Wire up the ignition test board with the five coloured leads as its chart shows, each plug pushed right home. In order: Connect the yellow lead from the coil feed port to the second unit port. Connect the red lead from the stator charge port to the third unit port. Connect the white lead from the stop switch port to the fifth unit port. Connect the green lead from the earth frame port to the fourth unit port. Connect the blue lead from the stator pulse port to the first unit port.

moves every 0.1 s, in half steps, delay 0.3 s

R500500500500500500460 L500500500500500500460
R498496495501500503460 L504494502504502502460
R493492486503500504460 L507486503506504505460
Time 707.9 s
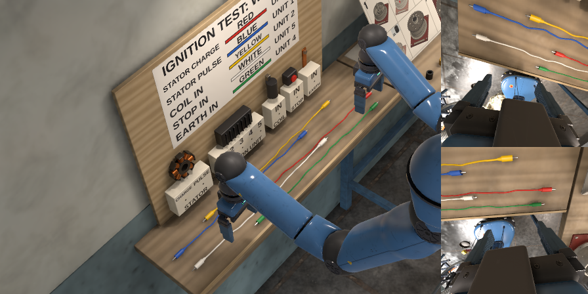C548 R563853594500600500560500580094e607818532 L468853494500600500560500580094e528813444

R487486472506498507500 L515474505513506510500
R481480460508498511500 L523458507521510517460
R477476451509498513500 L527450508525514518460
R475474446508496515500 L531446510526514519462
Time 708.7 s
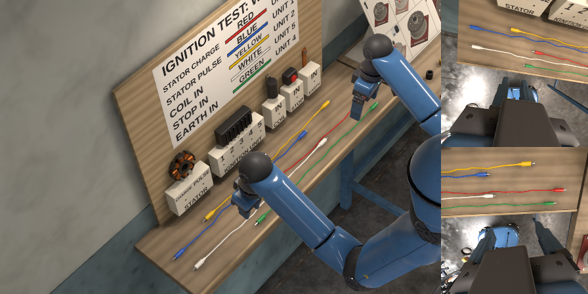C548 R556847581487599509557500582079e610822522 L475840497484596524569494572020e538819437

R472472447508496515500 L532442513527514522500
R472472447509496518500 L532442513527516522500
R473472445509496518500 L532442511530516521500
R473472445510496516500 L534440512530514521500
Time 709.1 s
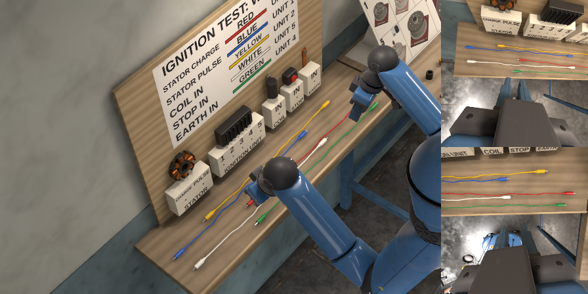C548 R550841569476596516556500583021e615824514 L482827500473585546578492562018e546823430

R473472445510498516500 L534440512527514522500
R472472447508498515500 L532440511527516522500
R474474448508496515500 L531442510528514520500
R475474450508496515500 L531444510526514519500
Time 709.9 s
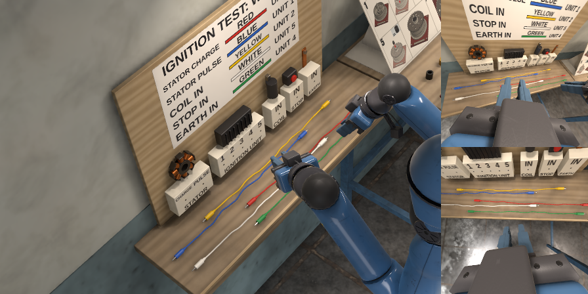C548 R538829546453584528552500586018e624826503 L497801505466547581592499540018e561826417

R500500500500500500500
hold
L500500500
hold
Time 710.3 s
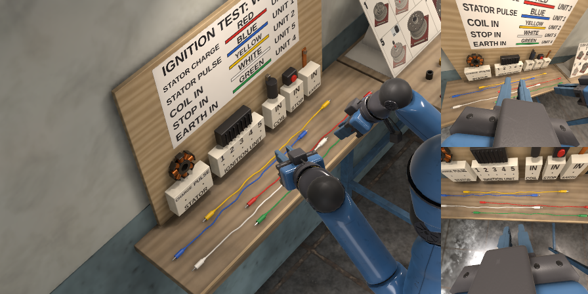C548 R537827543451582529551500586018e625826502 L499798505466541584593500537018e563826415

hold
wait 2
B505500497
B513499492
B522499488
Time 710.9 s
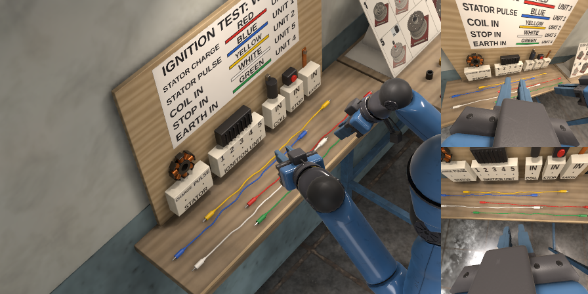C548 R537827543451582529551500586018e625826502 L499798505466541584593500537018e563826415

R493504506500500500500 B528499485
B531498482
B533497481
B532498482
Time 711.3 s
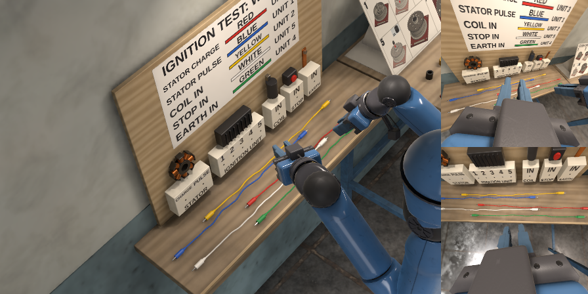C548 R536826547451582530553500585018e623826505 L497797510468541585594500535018e559826419

B528499484
B522499487
B515499491
B507499496
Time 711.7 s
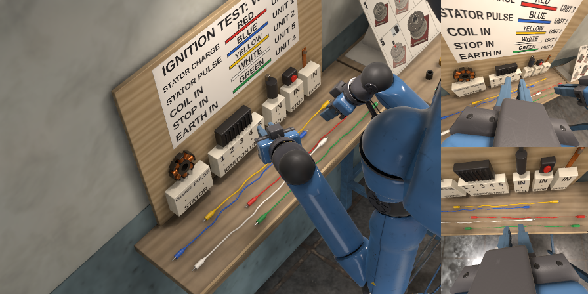C548 R529827562453582533558500582018e615826514 L488798527473541587595500530018e546826432

hold
L504496495502500501500
hold
hold
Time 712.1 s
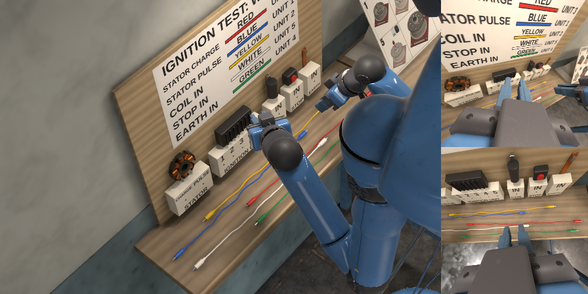C548 R527827569454582534560500580018e612826518 L485798535475542587596500527018e540826438

hold
R498504508498504499500 L493508501499496497500
R501506512498510499500 L489514499498490495500
R504510520497516501500 L485522495498482490500
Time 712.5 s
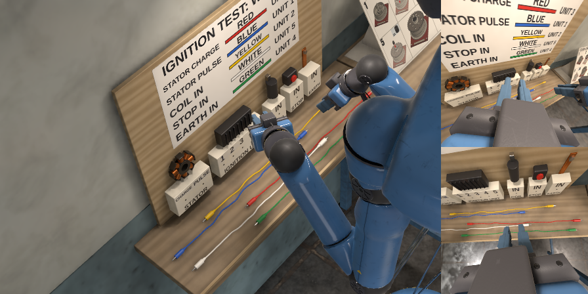C548 R528827568454582535560500580018e612826518 L486798534475541588596500527018e541826438

R505514527496522500500 L477530493498474486500
R505518531494526499500 L470536493498470486500
R503520535494526499500 L468538493496468485500
R503518537494526499500 L468540493497466483500
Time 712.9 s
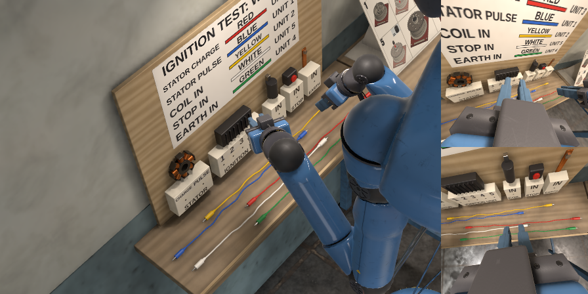C548 R528829571457582536566501575018e611826519 L483801534470543585594496535018e542826437

R503518535494528499500 L470540493497466483500
R504520533494528499500 L471540491495468482500
R506520534494528499500 L471540491497468483500
R506518534496528500500 L471540491497468483500
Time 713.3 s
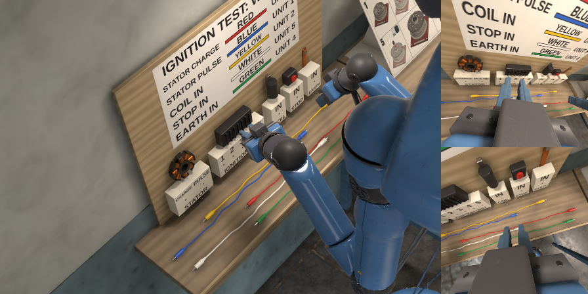C548 R529833579465585540579504561018e608826521 L476809533456549575581486557018e542826436

R504518533496528500500 L471540491497468483500
R504520533494526499500 L471540491495468482500
R504518533494526499500 L471540491495468482500
R505518531494528499500 L471540491497466483500
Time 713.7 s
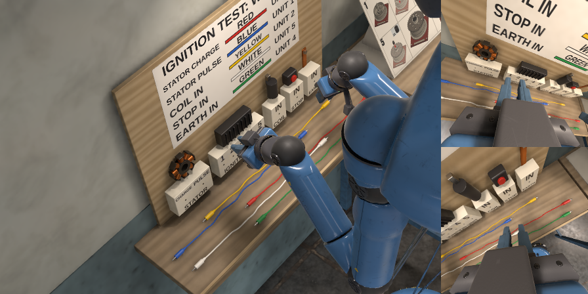C548 R530837586474587543591506542018e604825523 L470819531446558561562478575018e541826438

R504518533494528499500 L473540492497466483500
R504518533494528499500 L476540491496468485500
R505518531494528499500 L474538490496468485500
R505518531494526499500 L474540490495468482500
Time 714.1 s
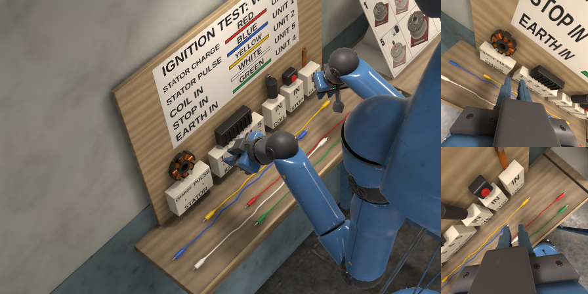C548 R531842594484589543597508521018e599824527 L463828529441567545538473589018e537826443

R505518531494526499500 L476540491495468482500
R503520530494528499500 L476538491497468483500
R505520531494528499500 L476538491497468483500
R504518533496526500500 L477540489497468483500
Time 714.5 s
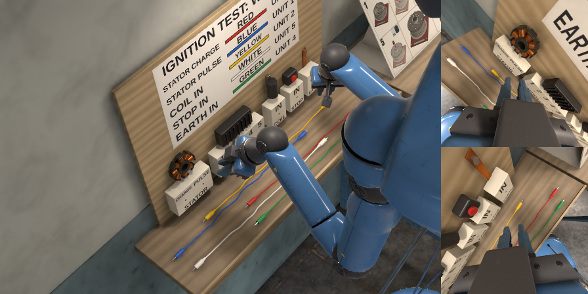C548 R532846601493591541600508500018e595823532 L457837527441576528511473596018e533825450

R503518530496526500500 L477540492497468483500
R504520529494528499500 L477538492497468483500
R502522528494528499500 L480538491497468483500
R503526521494528499500 L486540493497468483500
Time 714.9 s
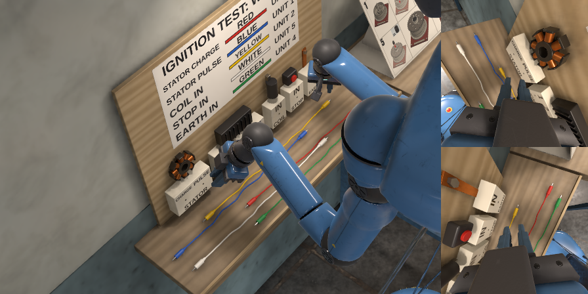C548 R533851608502593537597507478018e590820537 L452846525446584512483476596018e528823456

R504532515494526499500 L490540493497468483500
R503536512494526499500 L494540493497468483500
R504538511496528500500 L497540492497468483500
R503538508496526500500 L498538495497470483500
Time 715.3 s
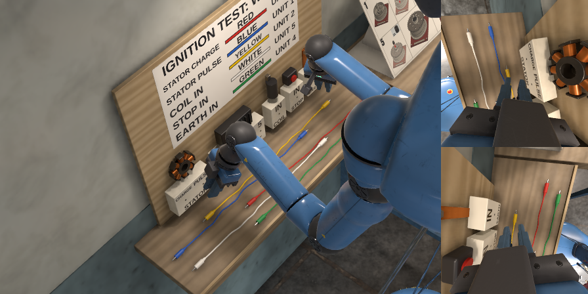C548 R533856614510595531590504457018e585817543 L447855523457590497457482589018e521820463

R501534507496522500500 L498534495496474485500
R502526505496518500500 L499526497499480488500
R501516503497512501500 L501516498499486493500
R500506500 L501506498
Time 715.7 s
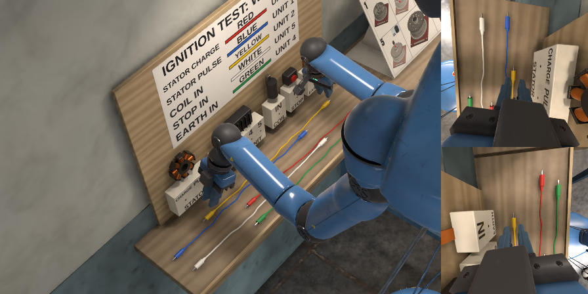C548 R534865617516596524580502439018e582815547 L446864522471595486435491576018e515816469

hold
hold
hold
hold
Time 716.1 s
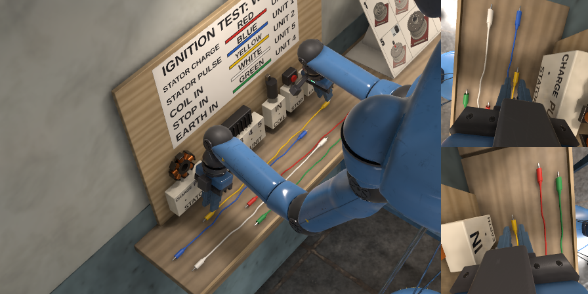C548 R534869618518596520573500432018e581813550 L446869521479596482427497568018e511814472

R497518501503500499500 L494518504504500502500
R497536501507502499500 L489536508506500505500
R498540499 L490542506505500504500
R498536499504502500500 L494538504505500504500
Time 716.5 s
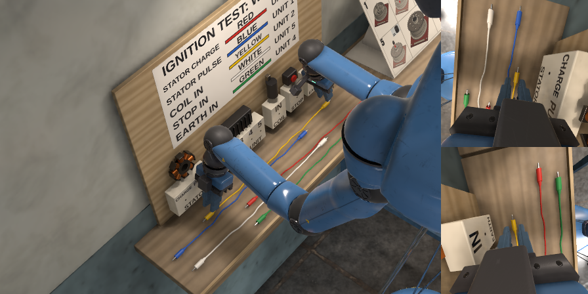C548 R534869617518596520573501432018e581813550 L446869521479596482427496568018e511814471

R498526499 L497528501
R500518500 L500518500
R500508500
hold
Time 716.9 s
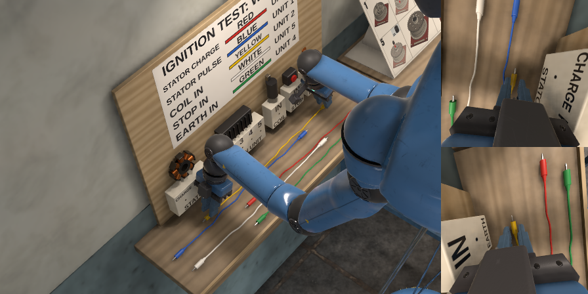C548 R534877618519595524572503431018e580813549 L444877523475596486427491568018e511814471

hold
hold
R500500500500500500482 L501502498500500500483
hold
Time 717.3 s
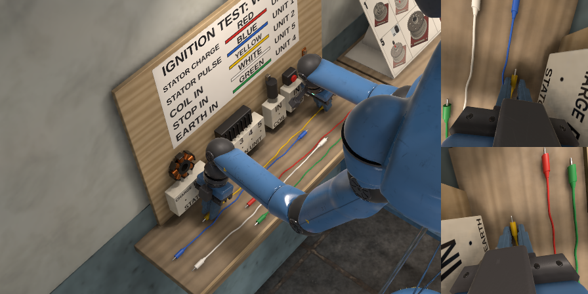C548 R533880617519595524572503431018e580813549 L444879523475596486427491568017e511814471

hold
L500500500
hold
hold
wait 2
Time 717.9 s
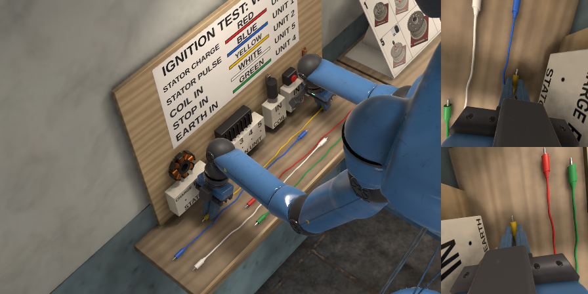C548 R534880617519595524572503431011e580813549 L444879522475596486427491568011e511814471

R498468490500496500500 L507470503500504500500
R495438482500490500500 L517440506500508500500
R497430479500488500500 L522430506498510499500
R499436479499490497500 L520434505498510499500
R499460488 L512460503
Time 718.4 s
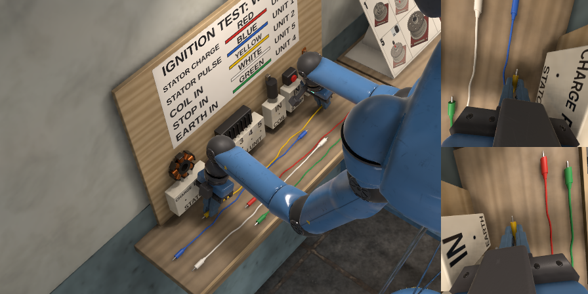C548 R533875616518595525574503433011e581814548 L445875523475596487428491569011e512815471

L504488500
R497500501500500500500
hold
hold
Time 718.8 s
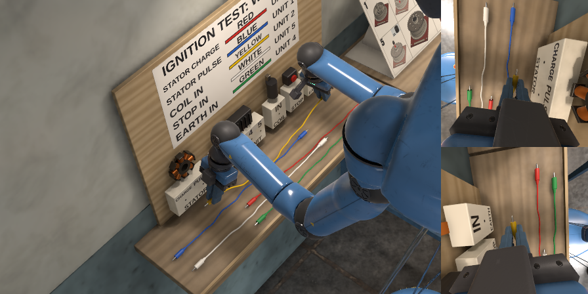C548 R533864613518595526578503437011e582815545 L449864524474596487432491573011e514816470

R504496497 L503498499500502500500
R509492491500496500500 L511492492500506500500
R518486482502490501500 L521486483502510501500
R529476467502482501500 L534476474501518503500
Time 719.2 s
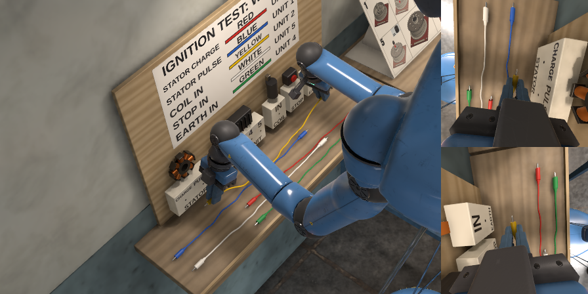C548 R532864613518595526578503437011e582815545 L448864524474596487432492573011e514816470

R541466455502474501500 L548468463498526504500
R548460445504468502500 L559462455500530504500
R548460441504466502500 L565460456501534503500
R534466443502464501500 L561466469499536502500
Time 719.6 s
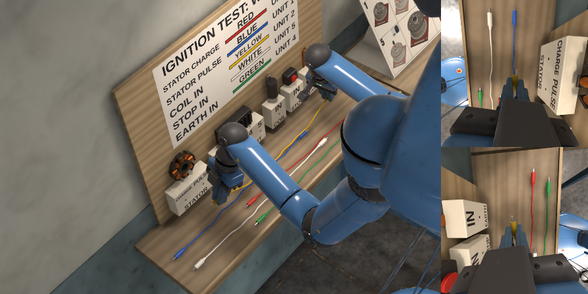C548 R537860608514595528584504446011e587818541 L454860520472596491441491580011e519819465

R515476450501464498500 L552476489497536501500
R495488455499464497500 L544488510496536500500
R479496461497464496500 L539496525494534499500
R473498463497464496500 L536498531495534497500
